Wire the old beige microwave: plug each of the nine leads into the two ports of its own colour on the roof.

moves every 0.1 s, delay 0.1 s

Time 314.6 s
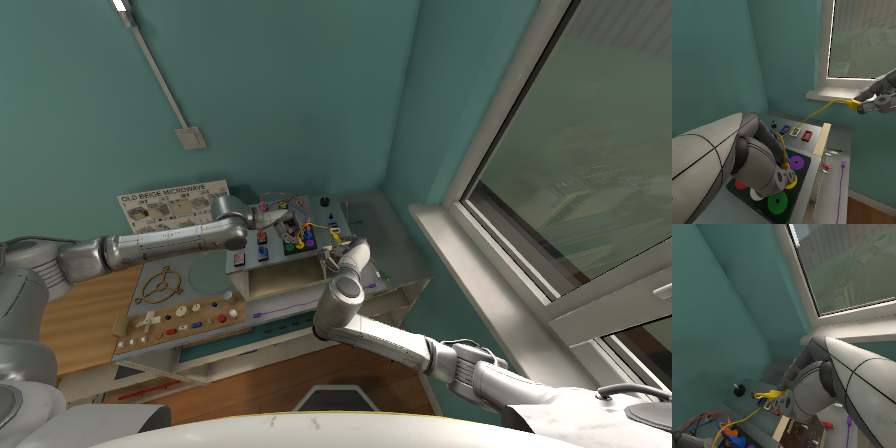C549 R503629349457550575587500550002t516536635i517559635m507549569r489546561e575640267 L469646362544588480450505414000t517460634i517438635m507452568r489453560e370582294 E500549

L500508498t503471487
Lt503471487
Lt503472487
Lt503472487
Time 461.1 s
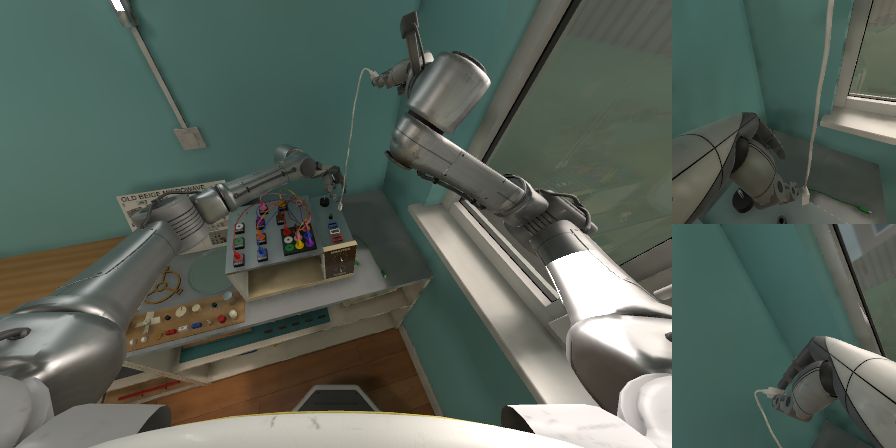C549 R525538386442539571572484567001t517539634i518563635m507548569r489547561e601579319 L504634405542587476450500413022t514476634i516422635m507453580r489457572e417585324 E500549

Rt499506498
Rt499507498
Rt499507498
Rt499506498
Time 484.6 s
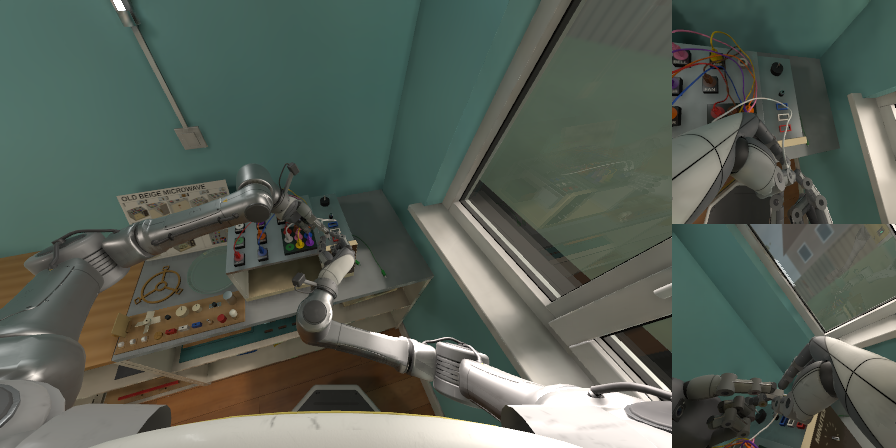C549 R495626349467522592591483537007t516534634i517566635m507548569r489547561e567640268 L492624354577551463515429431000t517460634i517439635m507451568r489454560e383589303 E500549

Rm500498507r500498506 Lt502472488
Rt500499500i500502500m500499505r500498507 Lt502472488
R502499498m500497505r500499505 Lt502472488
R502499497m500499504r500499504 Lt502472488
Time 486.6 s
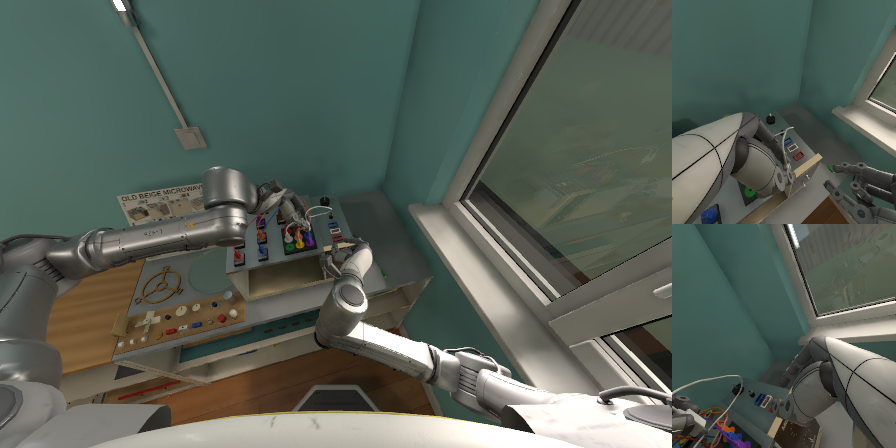C549 R505629345456550575586500550010t516532634i517570635m507547580r489543571e576641263 L479612351552585487494489401000t517460634i518439635m507451568r489454560e371582295 E500549

L497492497511506503500t502472488e494495495
L498495498507504502500t502473488
L500497498503502501500t502473488
Lt502472488
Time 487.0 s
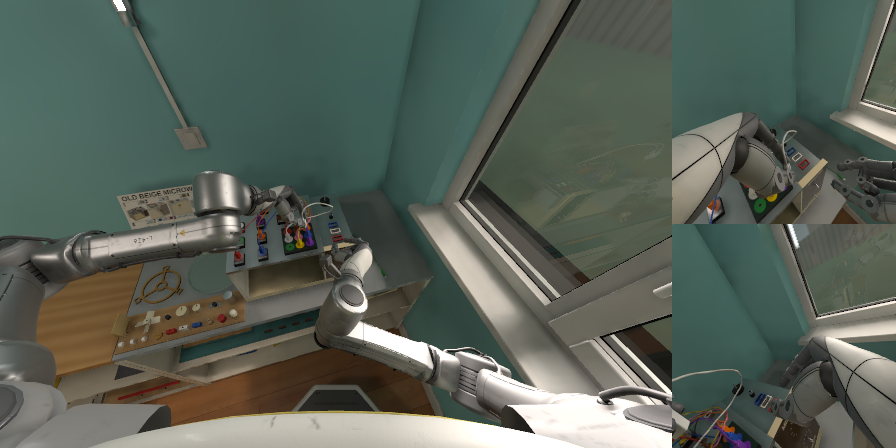C549 R505629345457550575586500550010t516532634i517570635m507547580r489543571e576641264 L478610351548588494487500401000t517460634i518439635m507451568r489454560e369580294 E500549

Lt502472488
Lt502472488
R501500499 L501499499t502473488
R505505500499501500500 L497501504t502473488
R510511501498501499500 L493503512t503472488
R517521502495502498500e512499495 L486506523501501500500t503472488
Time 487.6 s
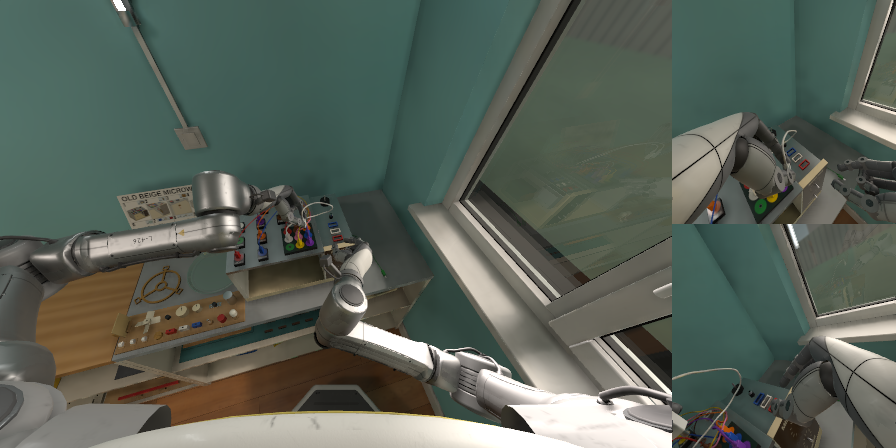C549 R506630345457551575587500550010t516532634i517570635m507547580r489543571e577641263 L477610353548588494487500401000t517460634i518439635m507451568r489454560e369579293 E500549

R524530504493503497500e516498493 L479509534501501501500t503472488
R528536505492503496500e518498492 L474511540502501501500t503473488
R530539506492503496500e518498491 L473512542t503473488
R531540505492504496500e516498492 L472512542502501501500t503473488
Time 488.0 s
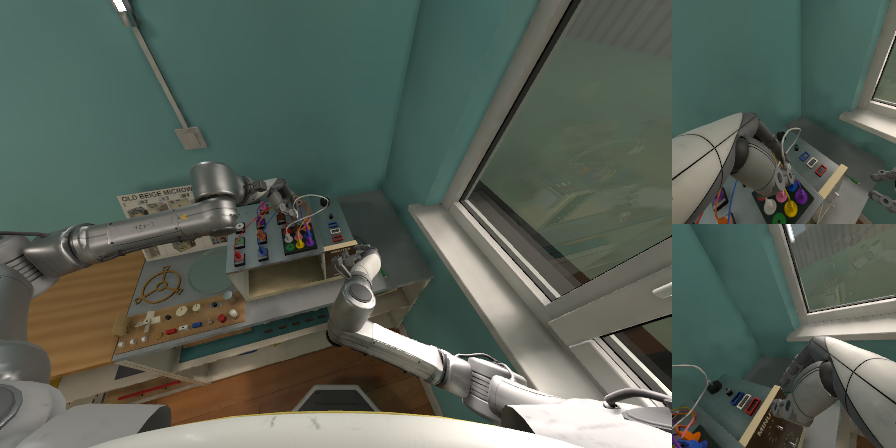C549 R516644347463560571589501546010t516532634i517570635m507547580r489543571e584640259 L467615367547588494486501401000t517460634i518439635m507451568r489454560e367576293 E500549

R531539506491504496500e515497494 L472511543t503472488
R531539505491504496500e513497496 L473511543502500501500t503471487i504528486
R531539506491504496500e512497497 L473512542502501501500t503471487
R530539506491504496500e510497499 L473512542t503471487
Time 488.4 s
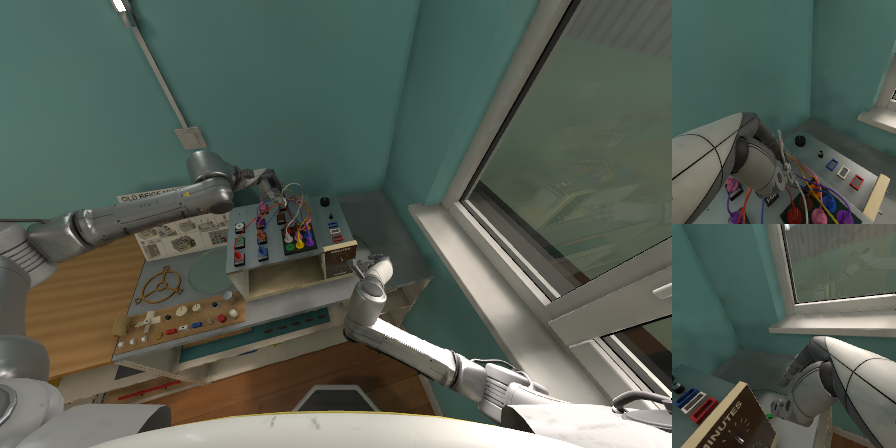C549 R529662350470570564591501541010t516532634i517570635m507547580r489543571e590639256 L455621386546588494484502401000t517460634i519439635m507451568r489454560e369572297 E500549

R530539506492503496500e508497501 L472511541501500501500t503471487
R529540508492503496500e506498503 L471510531501499501500t503471487
R527540510493503497500e503498506 L469508519502498501500t503471487
R525540512494503497500e500497509 L466506502501496501500t503471487
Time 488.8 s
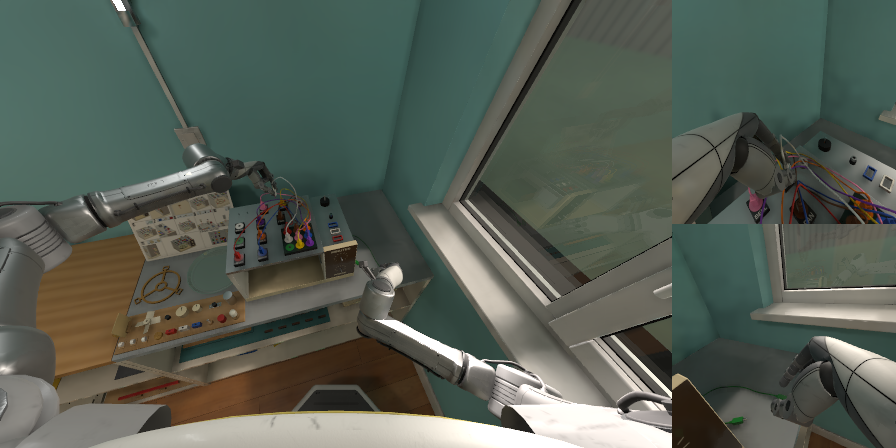C549 R541680353477579556593501537010t516532634i517570635m507547580r489543571e593638256 L442626401546589495484503401000t517460634i519439635m507451568r489454560e372570301 E500549

R524539513494503497500e498498512 L463504487501495501500t503471487
R523538513494502498500e495498513 L461502479501494501500t503471487
R521536512495502498500e494498514 L462502478500493500500t503471487
R516527510496502498500 L464502479500493500500t503471487
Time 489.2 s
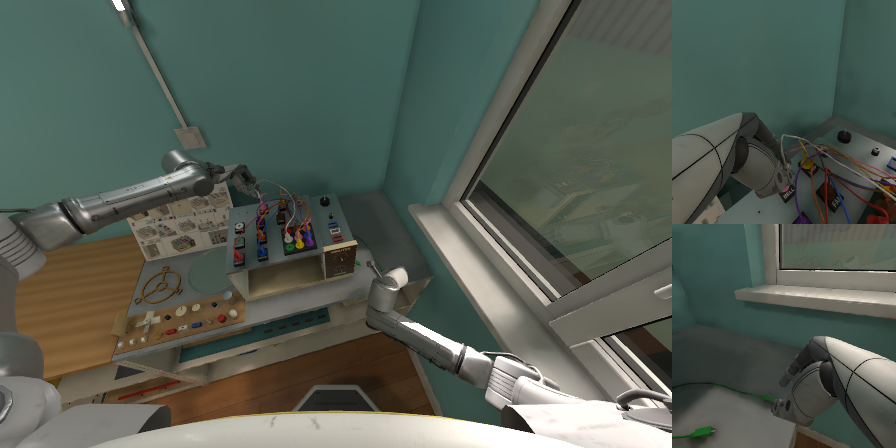C549 R551698359482585550594500533010t516532634i517570635m507547580r489543571e592637261 L426628397545589500491504400000t517460634i519439635m507451568r489454560e363568291 E500549

R511518506 L467503480500494500500t503471487
R506508502 L474501484500496500500t503471487
R503502500499500500500 L483500488499497500500t503471487
L493500494t503471487
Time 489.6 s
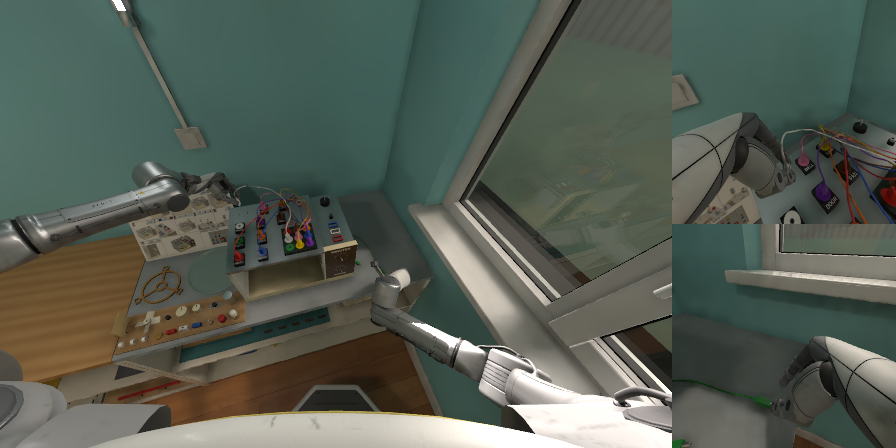C549 R555705361484586548595500532010t516532634i517570635m507547580r489543571e591637263 L413629390545589504499504400000t517460634i519439635m507451568r489454560e358566282 E500549

L499499497t503471487
Lt503471487
Lt503471487
L501499499t503471487
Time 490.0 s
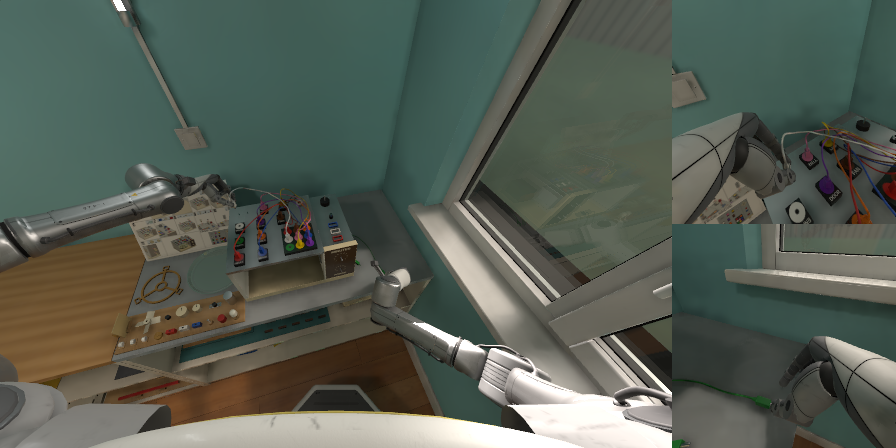C549 R555705362484587547595500532010t516532634i517570635m507547580r489543571e591637263 L412629389545589503500504400000t517460634i519439635m507451568r489454560e357565281 E500549

Lt503471487
R500499498 Lt503471487
Lt503471487
Lt503471487
Lt503471487
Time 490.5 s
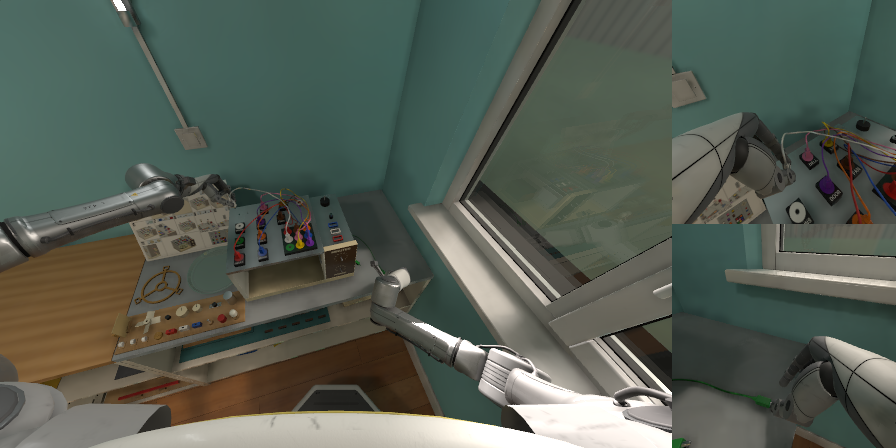C549 R555704361484587547595500532010t516532634i517570635m507547580r489543571e591637263 L412629390545589503500504400000t517460634i519439635m507451568r489454560e357565281 E500549

Lt503471487
Lt503471487
R500500500 L501500497t503471487
R499503502 L501503494t503471487
R499506505 L501508490t503471487
R498510508500499500500 L501515486t503471487
R498512508500498500500 L502522486t503471487
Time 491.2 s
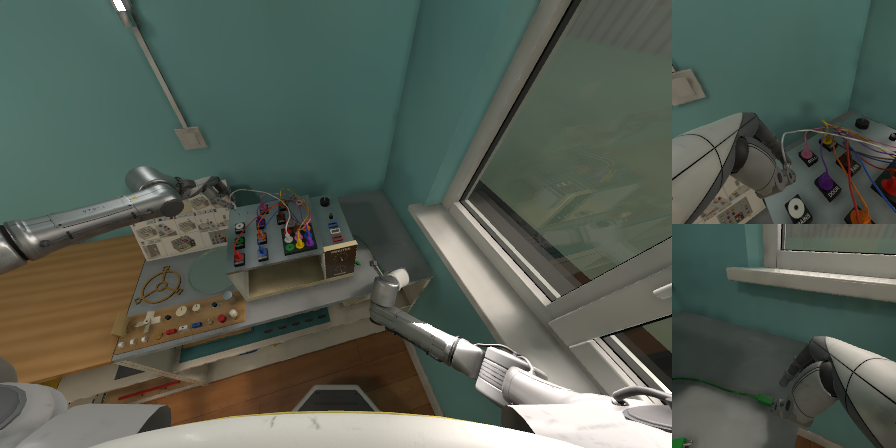C549 R554707363484587547595500532010t516532634i517570635m507547580r489543571e588637265 L412632387545589503500504400000t517460634i519439635m507451568r489454560e356567279 E500549

R498512507 L502525490t503471487
R499511505 L501524494t503471487
R500509503 L501520496t503471487
R500507501 L502515498t503471487
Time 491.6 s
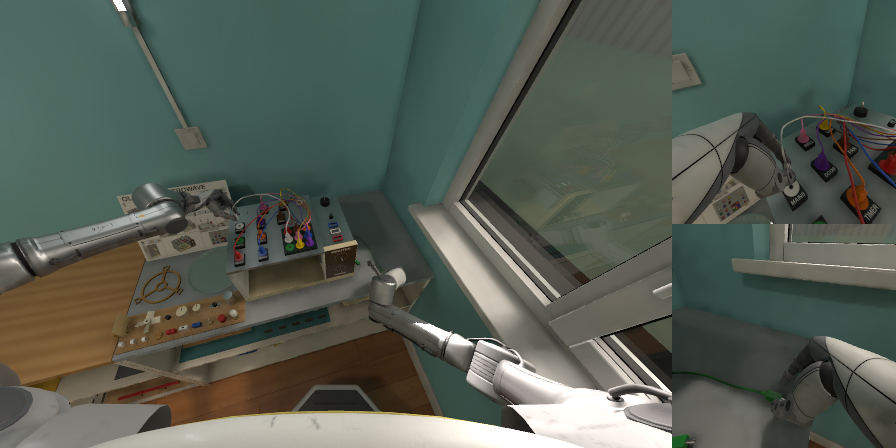C549 R553712366483587547594500534010t516532634i517570635m507547580r489543571e585638268 L412642384545589503500503400000t517460634i519439635m507451568r489454560e357573277 E500549

R500504500 L501511498t503471487
R501502499 L501507498t503471487
Rt500499500 L501505498t503471487
L501505499t503471487
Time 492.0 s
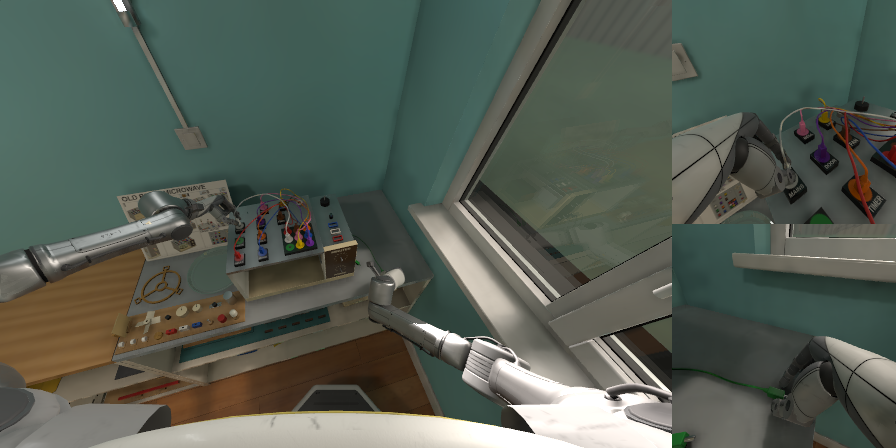C549 R553714367483586547594500534010t516533634i517570635m507547580r489543571e584638268 L412646384545589503500504400000t517460634i519439635m507451568r489454560e358576278 E500549

R501501500 Lt503471487
Rt500498500 Lt503471487
Lt503471487
Lt503471487
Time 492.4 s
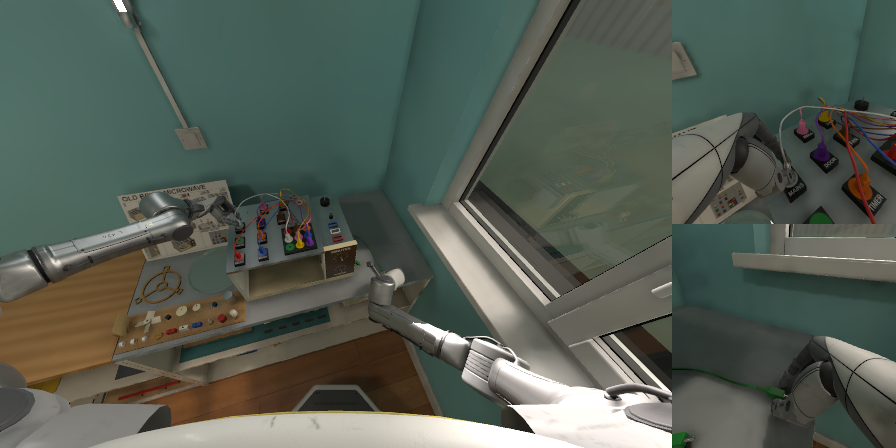C549 R553714367483587547594500534010t516532634i517570635m507547580r489543571e584638269 L412647384545589503500504400000t517460634i519439635m507451568r489454560e358576278 E500549

Rt500501501i499499501 L501504499t503471487
Rt501503501i500497501 L501506498t503471487
Ri500496500 L501509498t503471487
Rt501505500i501493500 L501511498t503471487
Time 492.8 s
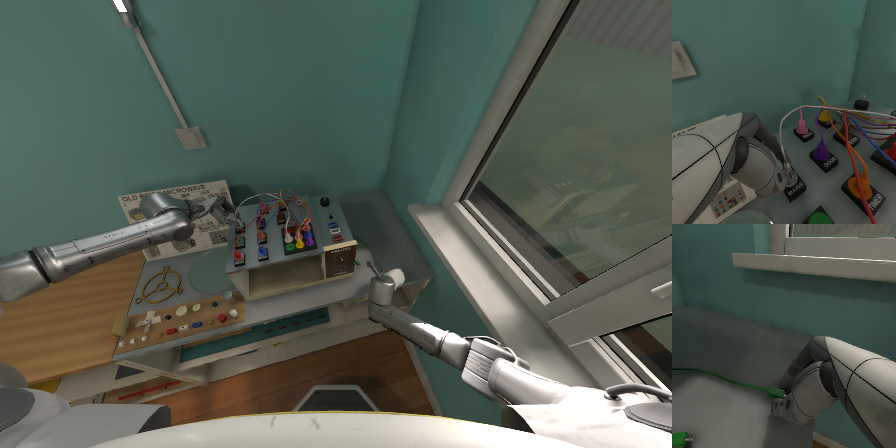C549 R553713367483586547594500534008t516534635i517568636m507547580r489543571e584638269 L412648384545589504500504400000t517460633i519439635m507451568r489454560e358577279 E500549

Rt501506500i501493500 L501510498t503471487
Rt501506500 Lt503471487
Rt500504499i500496499 L501506498t503472487
Rt501510496i501490496m500500498r500500498 L501502499t503472487
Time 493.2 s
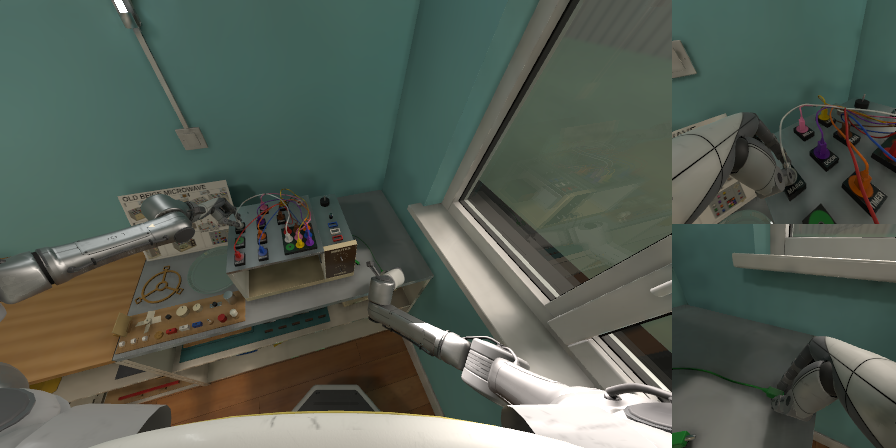C548 R553713368483586547594500534002t516537635i517562636m507547580r489543571e583638269 L412648384546589504500504400000t517460633i519438635m507451568r489454560e358577279 E500549

Rt501516494i502485494m500500496r500500497 L501499500t503472488i504529486
Rt502518494i503485494r500500497 L501497500t503471487
Rt502517494i503485494m500500497r500500497 L500496500t503471487i504528486
Rt502517494m500500497r500500497 L500496499t503470487
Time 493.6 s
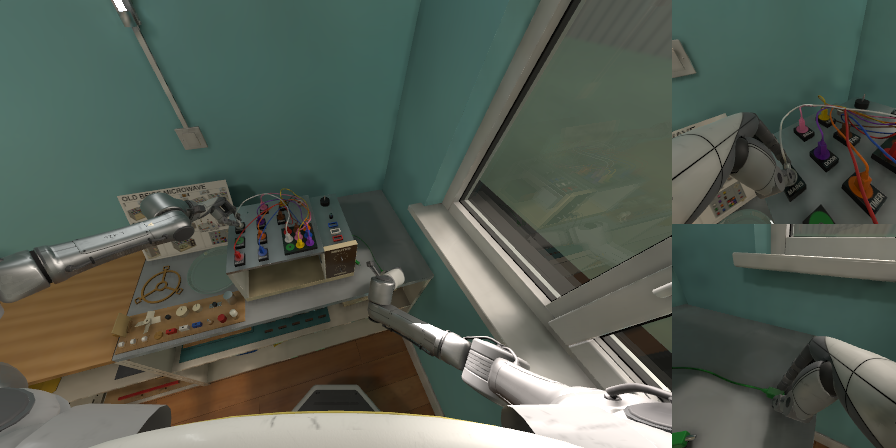C549 R553713367483587547594500534000t516538634i518560635m507547577r489544568e584638268 L412648384545589503500503400000t517460634i518439635m507452567r489454560e358576278 E500549

Rt501517494m500500497r500500497 Lt504470487
Rt502517495i502484494m500500497r500501497 Lt503471487
Rt502517495m500500497r500501497 Lt503470487i505529486
R502498498t502517495m500500497r500501497 L501497499t503473489i504526488m500500501
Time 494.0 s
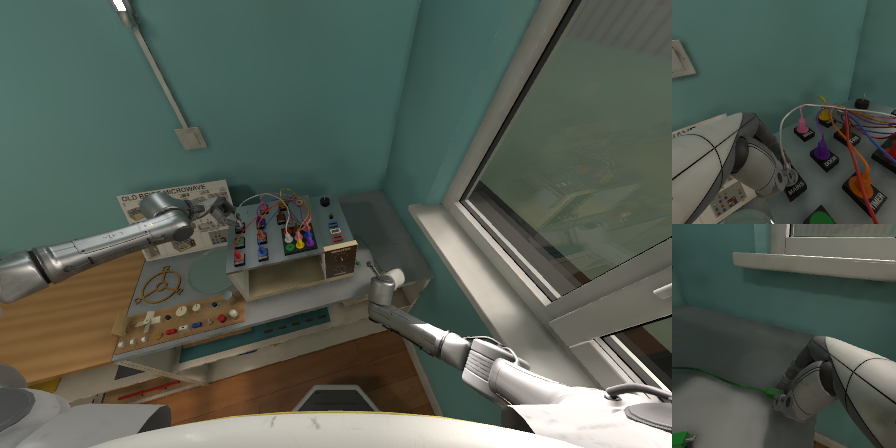C549 R553714367483587547594500534000t517538634i518561636m507547573r489544564e584638268 L412647383545589503500503400000t517460634i518439635m507452567r489454560e358576277 E500549

R502493497t501517494m500500497r500501497e505498501 L501498499t501488495i502512495m500502503r500502504
R502483495501500500500t501514495i502486494m500500497e511498498 Lt498507499i499493499m500500506r500501507
R502471493502499500500t501509497i501491497m500500497r500501498e517497493 L501499499t497515500i498485500m500501511r500502509
R500461492505497501500t501508498i501492497m500501498r500501499e521497489 Lt498516501i498483501r500502507
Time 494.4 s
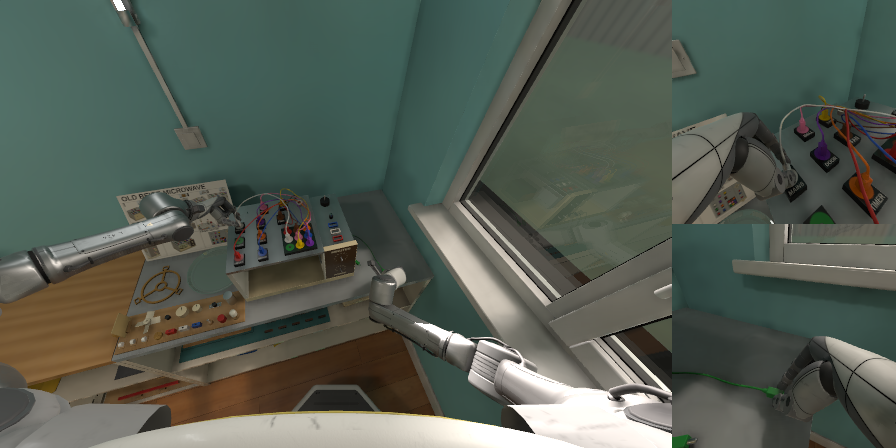C549 R554707365483586548594500534000t516538634i518561635m507548569r489545561e589637266 L412647384545589503500504400007t516466633i517433634m507453574r489455567e358576277 E500549

R498453494508495503500t501510497i501490497r500501499e524495488
R497449496511494504500t501512496i501488496m500501499e526493488 L501497498t500503500i500496500m500500502
R496447496512493504500t501514495i502487495e525492490 L501491498i500501500r500500501
R495446497513492504500t502515495i503485494e524492491 L501483499
